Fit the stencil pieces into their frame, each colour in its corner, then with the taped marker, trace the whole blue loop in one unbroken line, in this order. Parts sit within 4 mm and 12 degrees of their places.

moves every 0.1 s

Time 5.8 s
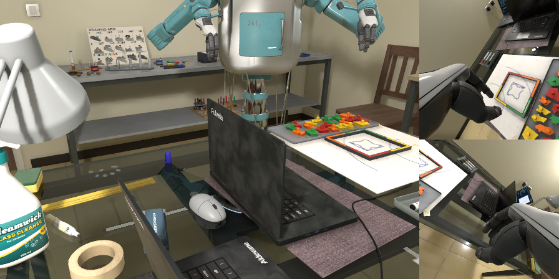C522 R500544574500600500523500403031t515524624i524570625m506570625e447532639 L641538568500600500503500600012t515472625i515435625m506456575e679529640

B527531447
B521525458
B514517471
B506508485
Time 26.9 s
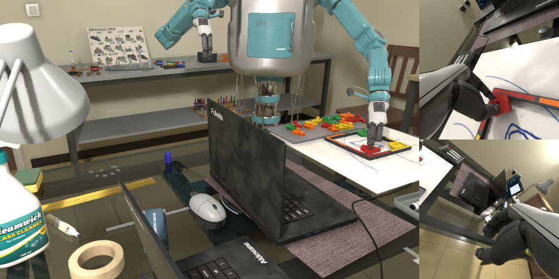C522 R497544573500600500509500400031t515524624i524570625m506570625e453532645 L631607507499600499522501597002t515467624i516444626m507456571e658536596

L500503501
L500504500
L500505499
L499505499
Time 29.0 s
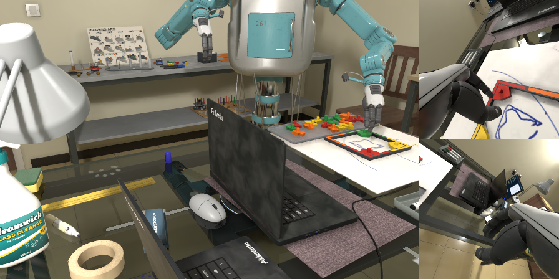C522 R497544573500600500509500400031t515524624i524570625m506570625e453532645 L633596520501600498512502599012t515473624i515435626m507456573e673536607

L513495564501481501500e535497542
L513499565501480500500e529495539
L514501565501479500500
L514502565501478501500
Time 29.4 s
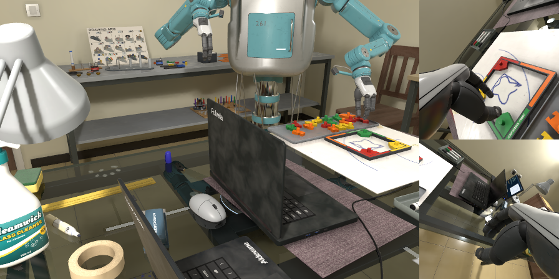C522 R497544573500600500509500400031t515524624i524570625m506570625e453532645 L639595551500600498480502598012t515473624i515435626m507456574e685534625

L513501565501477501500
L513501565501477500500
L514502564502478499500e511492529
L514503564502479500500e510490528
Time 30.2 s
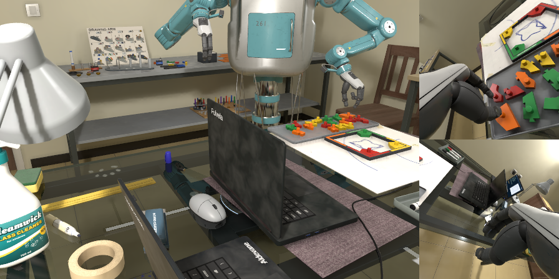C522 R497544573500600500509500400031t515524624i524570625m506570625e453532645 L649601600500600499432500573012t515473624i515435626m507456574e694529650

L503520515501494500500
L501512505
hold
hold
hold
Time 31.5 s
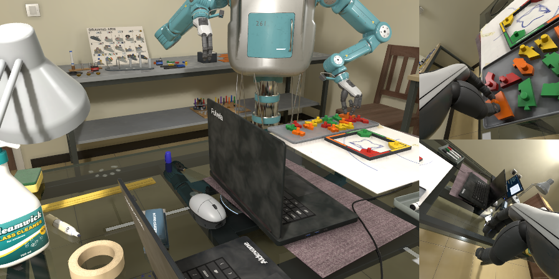C522 R497544573500600500509500400031t515524624i524570625m506570625e453532645 L650609602500600500429500571002t515466625i516443626m507456574e691533654

hold
Li500502499m500500497
hold
L500496500
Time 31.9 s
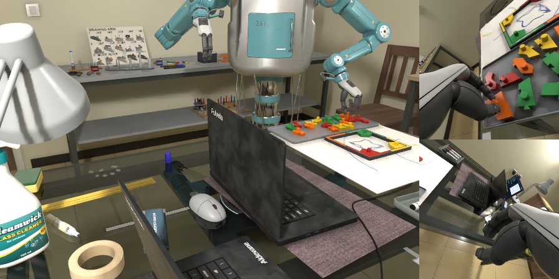C522 R497544573500600500509500400031t515524624i524570625m506570625e453532645 L650609602500600500429500571002t515467624i516443625m507456571e691533654

L500490500
L499483499500500499500
L498477497
L493477486500507500500
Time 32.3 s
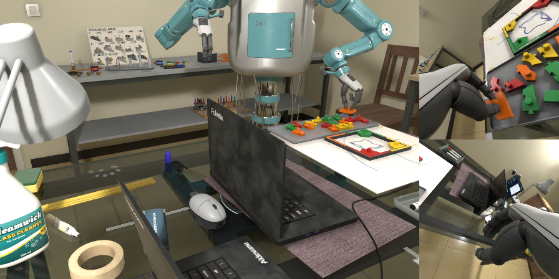C522 R497544573500600500509500400031t515524624i524570625m506570625e453532645 L649601601500600500430500572002t515467624i516443625m507456571e692531653

L485483472501517500500
L479491459500527500500e502497472
L476496453500535500500
L475499452500540501500
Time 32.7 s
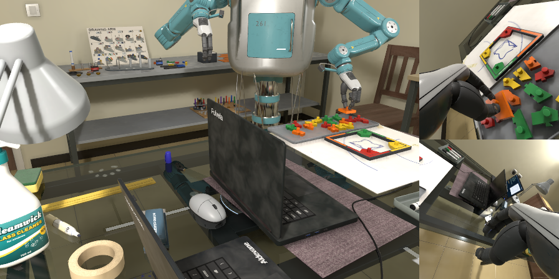C522 R497544573500600500509500400031t515524624i524570625m506570625e453532645 L640598584501600501465500594002t515467624i516443625m507456571e693530643

L476500453500541501500
L476500455500541501500
L477500456500542501500
L477500456500541501500
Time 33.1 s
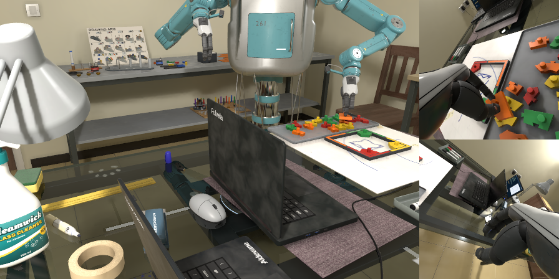C522 R497544573500600500509500400031t515524624i524570625m506570625e453532645 L630598565501600501525499597002t515467624i516443625m507456571e693527631

L478499455500540501500
L477500455500538502500
L477501456500535502500
L478503457500531501500e473498455
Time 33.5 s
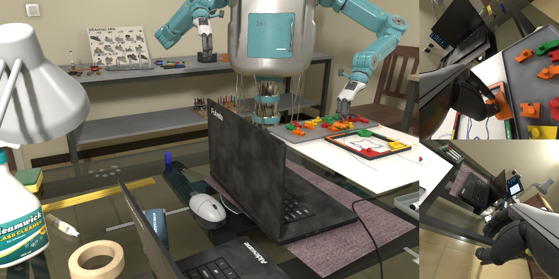C522 R497544573500600500509500400031t515524624i524570625m506570625e453532645 L622599549501600502566498575002t515467624i516443625m507456571e686526614

L481509462499525501500e469503462
L485515470499518501500
L491519484
L497517495500503500500
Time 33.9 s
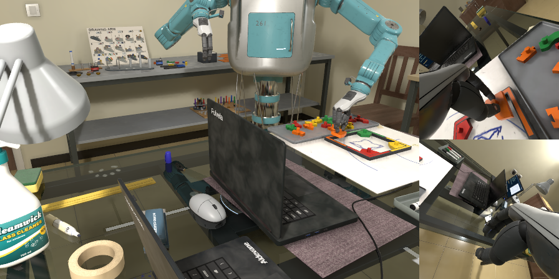C522 R497544573500600500509500400031t515524624i524570625m506570625e453532645 L616604536500600501584500555002t515467624i516443625m507456571e674529602

L500511500
hold
L500500500499500500500
hold
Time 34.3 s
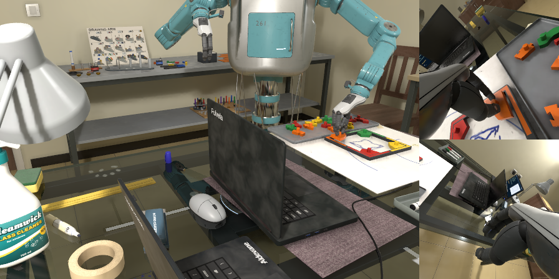C522 R497544573500600500509500400031t515524624i524570625m506570625e453532645 L616607536500600501584500554002t515467624i516443625m507456571e673530602

hold
L500501500500499499500
hold
L499502500500499499500
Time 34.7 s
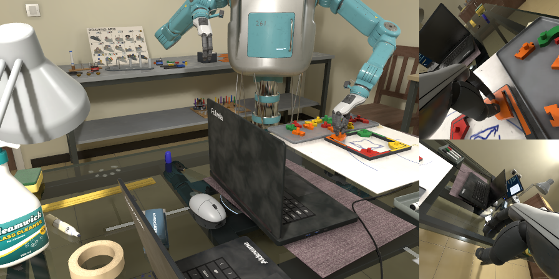C522 R497544573500600500509500400031t515524624i524570625m506570625e453532645 L616607536501600501583499555002t515467624i516443625m507456571e673530602

L499504500
L499505500
L499505501
L499505501
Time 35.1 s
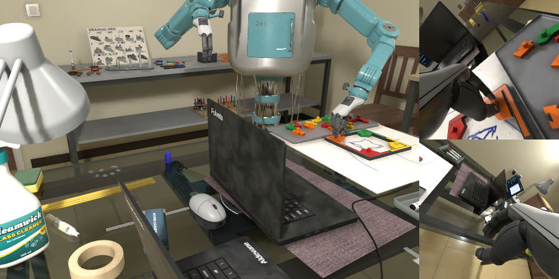C522 R497544573500600500509500400031t515524624i524570625m506570625e453532645 L615609537501600501583499555002t515467624i516443625m507456571e672531602

L499504501
L499503501
L499501500
hold
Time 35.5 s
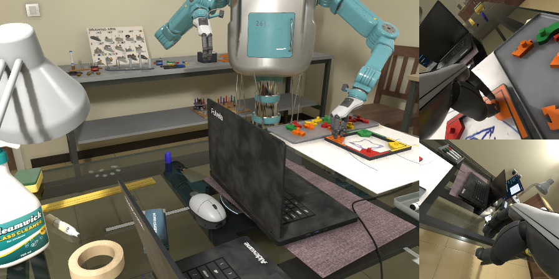C522 R497544573500600500509500400031t515524624i524570625m506570625e453532645 L615610537501600501583499555002t515467624i516443625m507456571e671532602

hold
Lt501498500i500502500
L500499500t500499500i500501500
L500498500t500501500i500499500
L500497500t500501500
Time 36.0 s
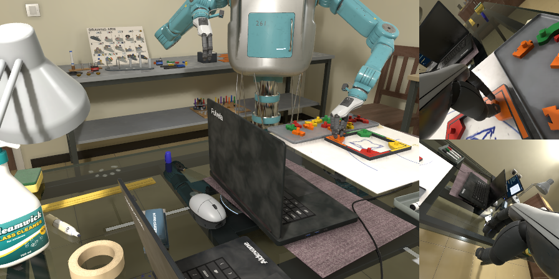C522 R497544573500600500509500400031t515524624i524570625m506570625e453532645 L615610537501600501583499555004t515468624i516442626m507456570e671531602

L500493500t500502500i500498500
L502488502t500503500i500497500
L507486512t500505500i499493500m500500501
L515488524500501500500t500503500m500500502
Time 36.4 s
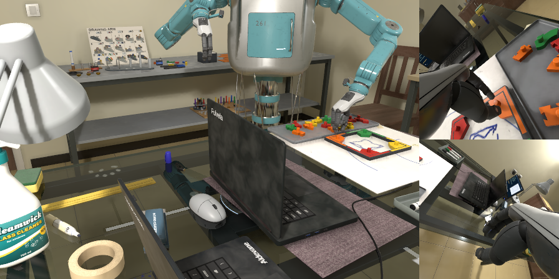C522 R497544573500600500509500400031t515524624i524570625m506570625e453532645 L616605539501600501583499556008t515471624i516439625m507456571e675529603

L523494538500502500500
L529498548500503501500i500498500m500500502
L532500553501504501500
L532500554501504501500m500500502
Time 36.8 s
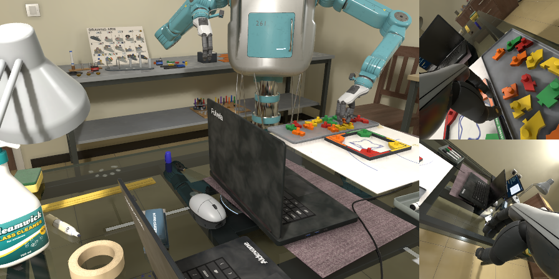C522 R497544573500600500509500400031t515524624i524570625m506570625e453532645 L629604560501600500586499552012t515472624i515435625m507456573e689521615

L532500553500504501500
L532500553500504500500
L531501551500504500500
L527502546
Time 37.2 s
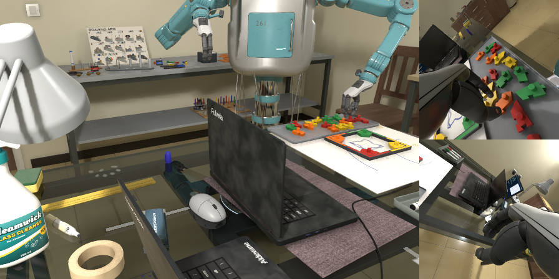C522 R497544573500600500509500400031t515524624i524570625m506570625e453532645 L642604582500600499588500547012t515473624i515435625m507456574e699507627

L520503533501502500500
L512504520
L506504509500501500500
hold
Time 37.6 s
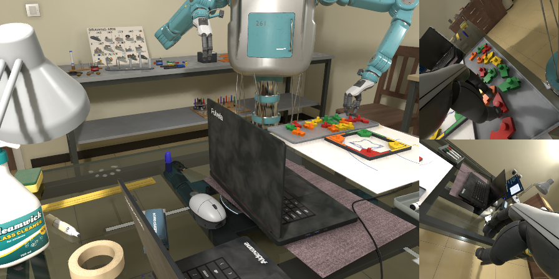C522 R497544573500600500509500400031t515524624i524570625m506570625e453532645 L647605590500600500589500546012t515473624i515435625m507456574e702502630

hold
hold
L499505500t501497500i500503500
L499510500t500494500i500505500
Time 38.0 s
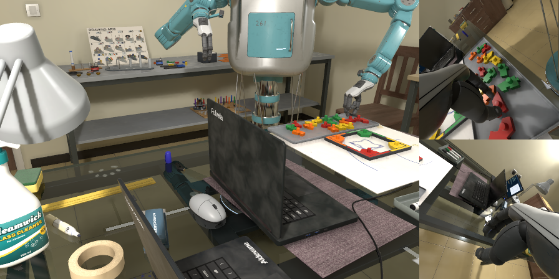C522 R497544573500600500509500400031t515524624i524570625m506570625e453532645 L646607590500600500589500546010t515471624i515436625m507456574e701503630

L500510500i500505500
L500507500t500495500i500505500
Lt500495500i500505500
L500501500t500495500i501505500
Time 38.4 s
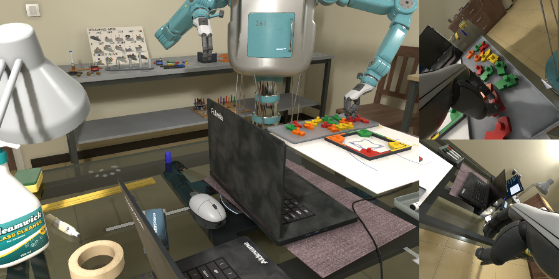C522 R497544573500600500509500400031t515524624i524570625m506570625e453532645 L646609590500600500589500546002t515466625i516441626m507456574e701505630

Lt500499499i500502499
Lt501498499i501503499m500500498
Lm500500497
hold
Lt500497499m500500498
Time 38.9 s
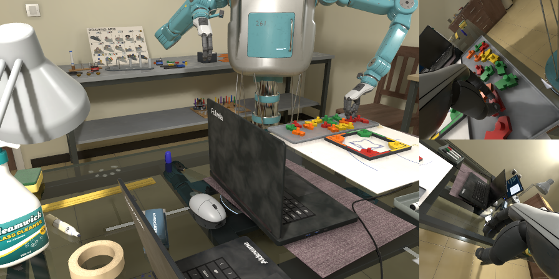C522 R497544573500600500509500400031t515524624i524570625m506570625e453532645 L646609590500600500589500546002t515466625i516442626m507456572e701505630

L500497500
L500490500
L500483499
L499479498
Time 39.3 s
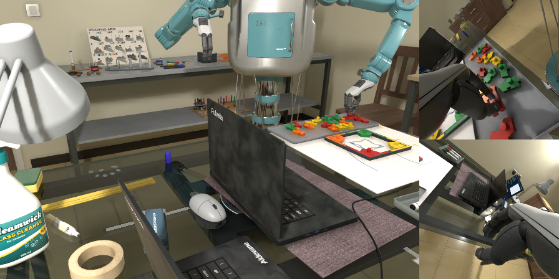C522 R497544573500600500509500400031t515524624i524570625m506570625e453532645 L647604589500600500589500546001t515466624i516442626m507456571e702502630

L497479492501497500500
L493484481501492501500
L490488474500487501500
L489492470500484500500
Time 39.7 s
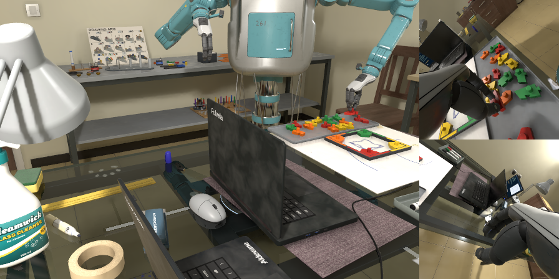C522 R497544573500600500509500400031t515524624i524570625m506570625e453532645 L644598581500600500582500557001t515466624i516442626m507456571e702500630

L489496468500481500500
L489499467500480500500
L488500465500477499500
L486500457500470499500e486542497
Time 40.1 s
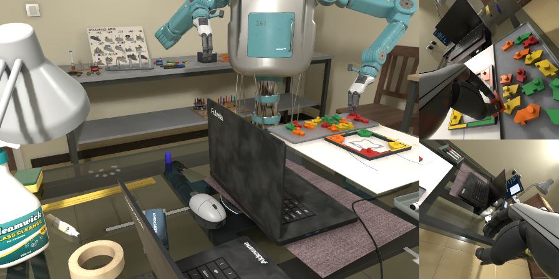C522 R497544573500600500509500400031t515524624i524570625m506570625e453532645 L639597567501600501561499579001t515466624i516442626m507456571e699509627

L484500450499463499500
L483500448499460499500
L482499447499460499500
L482499447499461499500
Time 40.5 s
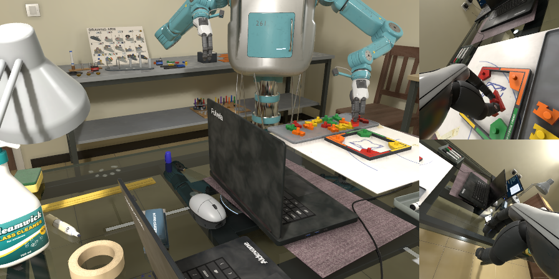C522 R497544573500600500509500400031t515524624i524570625m506570625e453532645 L633597547501600501516499599001t515465624i516442626m507456571e686532622

L481501446499462499500
L480503444499464499500e434528459
L480506448499469499500
L483513459499478499500
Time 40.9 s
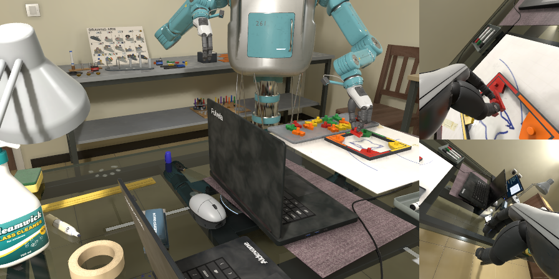C522 R497544573500600500509500400031t515524624i524570625m506570625e453532645 L624599522501600501461499592001t515465624i516442626m507456571e660544607

L488520473500487499500
L494520486500494499500
L498516496
L500509500
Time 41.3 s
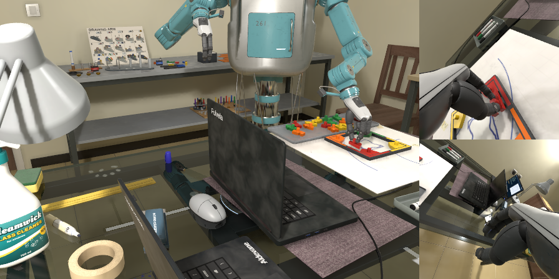C522 R497544573500600500509500400031t515524624i524570625m506570625e453532645 L622606517502600501453500588001t515465624i516442626m507456571e648545601

hold
hold
L500502501497499498500
L500503501495498497500
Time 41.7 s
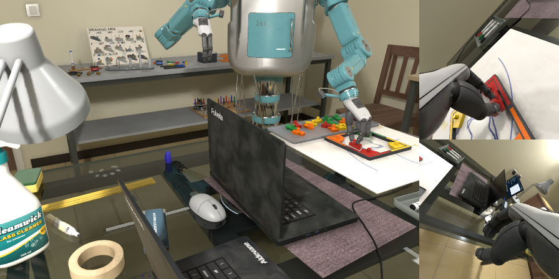C522 R497544573500600500509500400031t515524624i524570625m506570625e453532645 L623607517504600499452503588001t515465624i516442626m507456571e648546601

L499503501
L499503500499499499500
L499505500
L499505499
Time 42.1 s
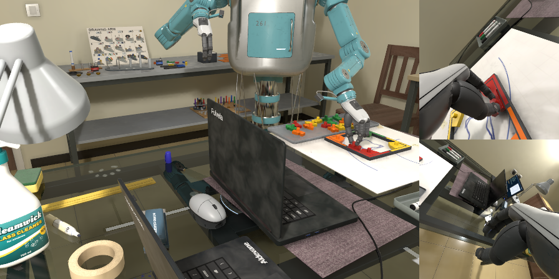C522 R497544573500600500509500400031t515524624i524570625m506570625e453532645 L622608517505600497451505587001t515465624i516442626m507456571e646547602

L500505498
L500504498
hold
hold
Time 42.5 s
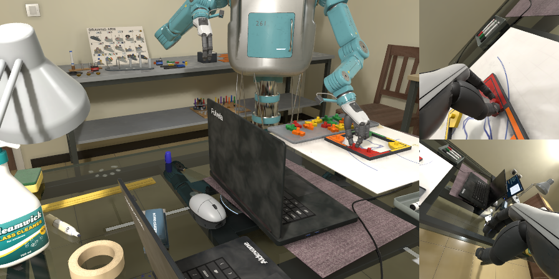C522 R497544573500600500509500400031t515524624i524570625m506570625e453532645 L622610517505600497451505587001t515465624i516442626m507456571e645547601

hold
Lt501499500i500501500
L500499500t500499500i500501500
Lt500501500i500499500
L500498499t500502500i500498500
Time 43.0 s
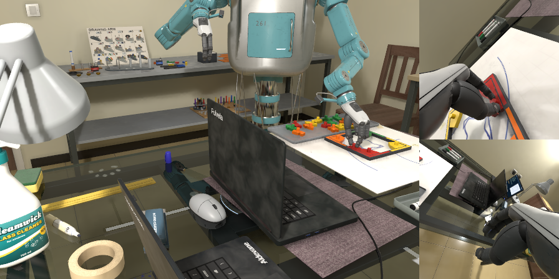C522 R497544573500600500509500400031t515524624i524570625m506570625e453532645 L622610517505600497451505587002t515466624i516441626m507456571e645547601

L500492500t500503500i500497500
L500485502t500503500i500497500
L501484516500498500500t500505500i499494500m500500501
L501486532500495501500i499495499m500500502e520506517
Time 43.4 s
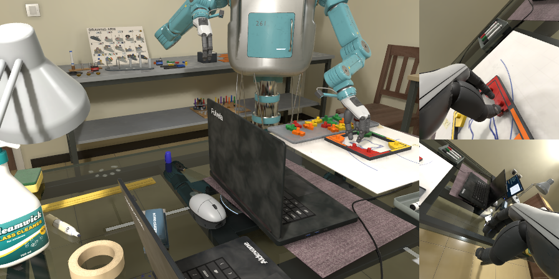C522 R497544573500600500509500400031t515524624i524570625m506570625e453532645 L622605518505600497451505587007t515469624i516438626m507456571e648547603

L500492550501491501500t500502500i499497499e522511526
L500498561501488501500m499500502e519514533
L500501567501485502500e515516537
L501500568501483502500e511514537
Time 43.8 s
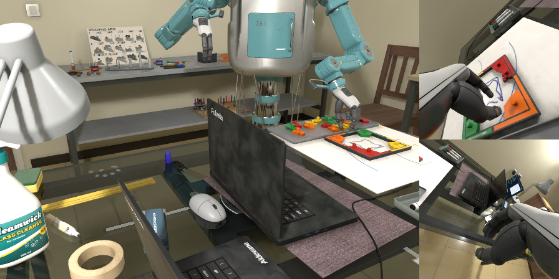C522 R497544573500600500509500400031t515524624i524570625m506570625e453532645 L622603543503600497437504578012t515472624i515434625m506456574e657552616

L501501568501483502500
L501501567502484501500
L500502565502485501500
L500503559502488501500e504506534
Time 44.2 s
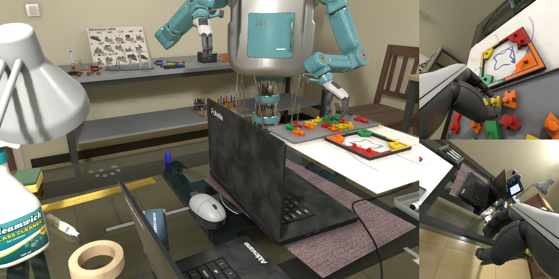C522 R497544573500600500509500400031t515524624i524570625m506570625e453532645 L622603571501600499421501562012t515472624i515434625m506456574e659557633

L500506543501491501500e503503525
L500508526501495500500
L500506512
hold
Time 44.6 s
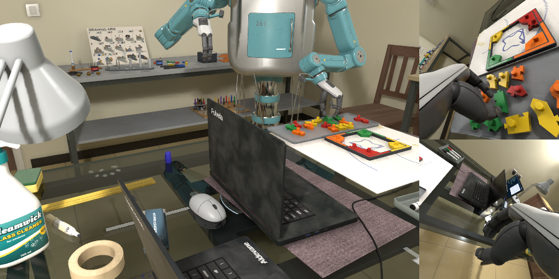C522 R497544573500600500509500400031t515524624i524570625m506570625e453532645 L622605583500600500416500555012t515472624i515434625m506456574e660558640

hold
hold
L500506500t500495500i500504500
L500511501
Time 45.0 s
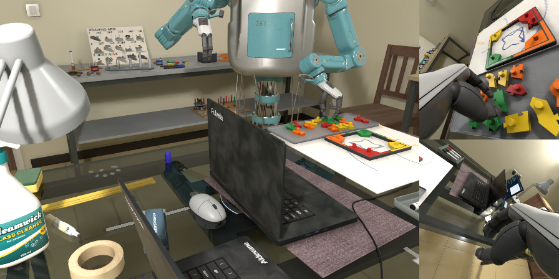C522 R497544573500600500509500400031t515524624i524570625m506570625e453532645 L622606583500600500416500555010t515471624i515435625m506456574e660558640

L500511501t500495500i500504500
L500507500t500495500i500504500
Lt500496500i500504500
L500501500t500495500i500504500
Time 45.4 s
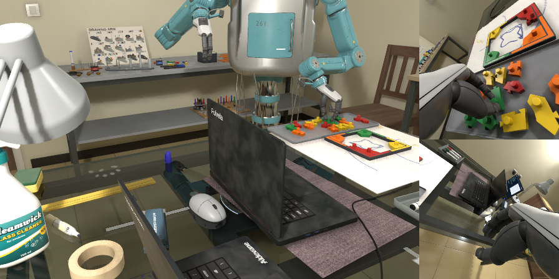C522 R497544573500600500509500400031t515524624i524570625m506570625e453532645 L622609584500600500416500555001t515465625i516440626m506456574e659558641

Lt500499500i500501500
Lt500498499i500502499m500501499
Lm500500498
Lt500496499i500504499m500500497
hold
L500496500500499500500
L500490500
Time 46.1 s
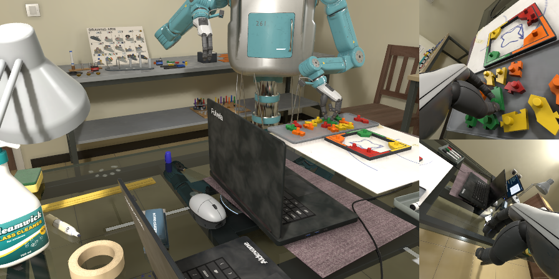C522 R497544573500600500509500400031t515524624i524570625m506570625e453532645 L622608584500600500416500554001t515464625i516441625m506456571e659558641

L500485499500500500500
L502482497500502500500
L504484491500508500500
L507490484500518500500e523487488
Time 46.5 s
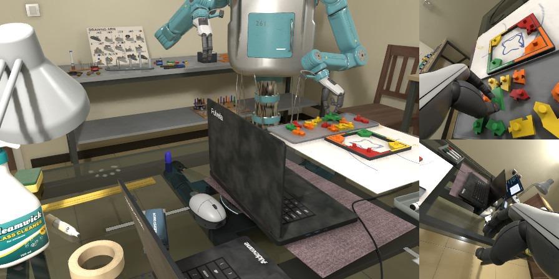C522 R497544573500600500509500400031t515524624i524570625m506570625e453532645 L623601581500600500421500561001t515464625i516441625m506456571e662557640

L509495478500527500500e534479487
L511498476500534500500e540472488
L511499476500537501500e542466489
L510500477500538501500
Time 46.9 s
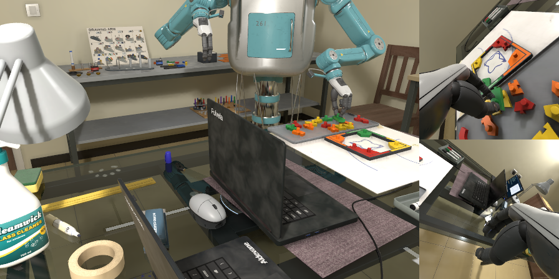C522 R497544573500600500509500400031t515524624i524570625m506570625e453532645 L628601571500600500459500591001t515464625i516441625m506456571e677546634

L510499478500538501500
L510500479500539501500
L510500479500539501500
L510500478500538501500
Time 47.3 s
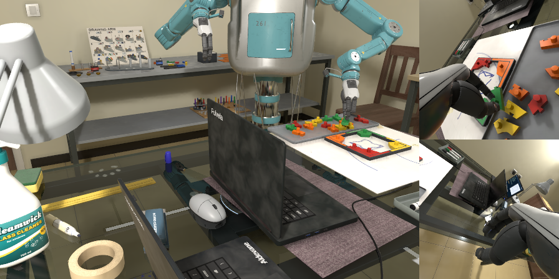C522 R497544573500600500509500400031t515524624i524570625m506570625e453532645 L632601562500600501514499599001t515464625i516441625m506456571e690531629

L510500477500537501500
L510501477500535501500
L510502477500531501500e502476474
L510505478500525501500
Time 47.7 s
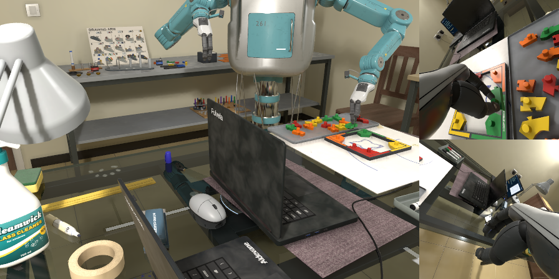C522 R497544573500600500509500400031t515524624i524570625m506570625e453532645 L636602553500600501558499581001t515464625i516441625m506456571e693520620

L509509481499518501500
L505513489499510501500
L502513497
hold
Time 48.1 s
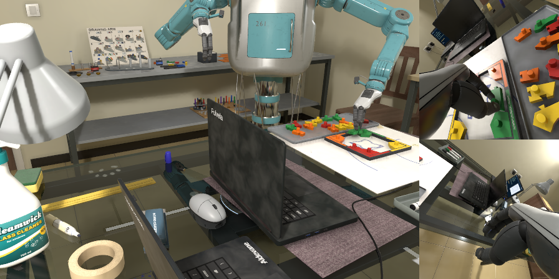C522 R497544573500600500509500400031t515524624i524570625m506570625e453532645 L638606549499600500568500573001t515464625i516441625m506456571e690519615

hold
L500500500
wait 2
L500501500499499500500t501496499
L499502501497497501500
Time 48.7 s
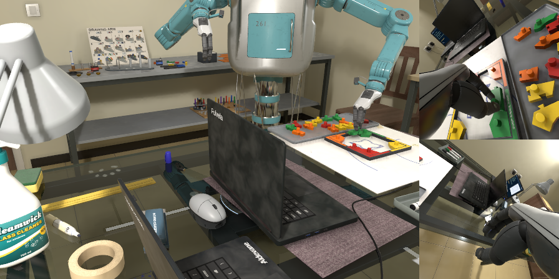C522 R497544573500600500509500400031t515524624i524570625m506570625e453532645 L638607549499600500567501574001t515464625i516441625m506456571e690520615

L499502501
L500503501
L500504500
L500506501
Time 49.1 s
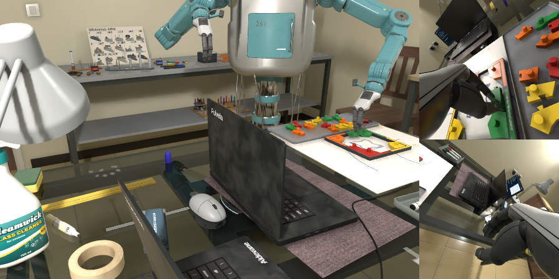C522 R497544573500600500509500400031t515524624i524570625m506570625e453532645 L638608549498600497566503575001t515464625i516441625m506456571e690521616

L501506502
L501505502500501500500
L501503501
L500501500
